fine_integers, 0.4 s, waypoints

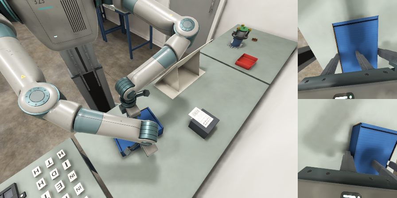R 634 63 39, -21 1 -98, -98 3 21, 0. L 499 80 87, -4 0 -100, 100 -3 -4, 68. Base. Camera 856 -40 723, -53 34 -78, 55 84 -1
63361,6331,3887,20829,-21432,-2223,0,49933,7980,8710,-22370,-21619,486,6815,0,0,0

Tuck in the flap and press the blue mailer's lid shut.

63602,6197,6260,20791,-21391,-2267,0,49809,8297,10608,-22286,-21569,522,6823,-11,-1,0
